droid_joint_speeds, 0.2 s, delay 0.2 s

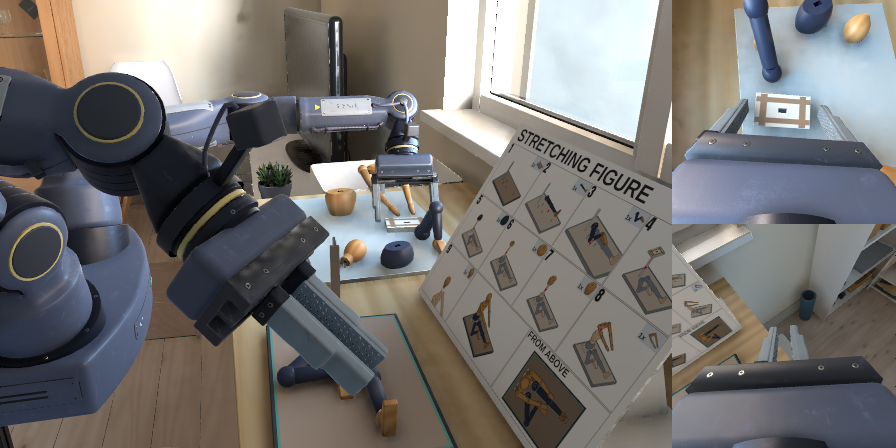R joints 130 33 112 113 91 -38 51, 393 -567 229, 65 -45 -61, -58 -82 -1, 17. L joints 20 82 69 28 129 -92 -93, 663 162 33, -10 -60 -80, -99 17 0, 101. Torso joints 414. Base. Camera 317 -891 462, 18 91 -38, 98 -20 -2

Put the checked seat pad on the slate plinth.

[0.00, 0.00, 0.00, 0.00, 0.00, 0.00, 0.00, 0.85, 0.01, 0.00, 0.00, 0.04, 0.00, 0.02, 0.01, 0.08, 0.000, 0.000, 0.000, 0.00]
